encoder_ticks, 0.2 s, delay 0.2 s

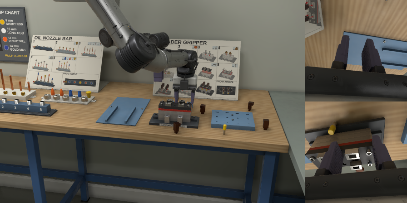R joints 35 15 -79 84 38 -80 -21, 394 -14 90, 0 0 -100, 100 -1 0, 54. L joints -14 17 -29 119 8 -98 33, 256 156 125, 0 0 -100, -1 -100 0, 26. Torso joints 603. Base. Camera 500 -1310 573, -17 92 -36, 98 18 0
2448,2221,1155,3008,2483,1139,1807,54,1891,2245,1720,3397,2137,935,2421,26,603,0,0,2048

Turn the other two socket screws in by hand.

2437,2265,1156,3051,2480,1139,1809,54,1889,2244,1719,3398,2136,936,2422,26,604,0,0,2048
